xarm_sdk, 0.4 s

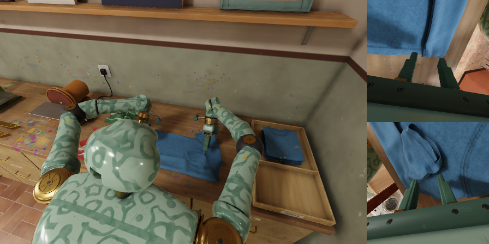R 537 -138 57, -54 -1 -84, 84 -7 -54, 36. L 463 191 57, -44 -1 -90, -90 -1 44, 40. Base. Camera -14 -197 738, 69 23 -68, 30 -95 -1
right.set_servo_cartesian([536.5, -137.9, 57.2, -147.5, 2.6, 86.7])
right.set_gripper_position(278)
left.set_servo_cartesian([462.9, 190.7, 57.3, 154.1, -0.4, -89.5])
left.set_gripper_position(312)
base.move(0.0, 0.0, 0.0)

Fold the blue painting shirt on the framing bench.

right.set_servo_cartesian([520.0, -144.2, 70.8, -157.2, 5.1, 77.5])
left.set_servo_cartesian([485.1, 194.2, 75.6, 162.0, -0.3, -89.4])
base.move(0.0, 0.1, 0.0)
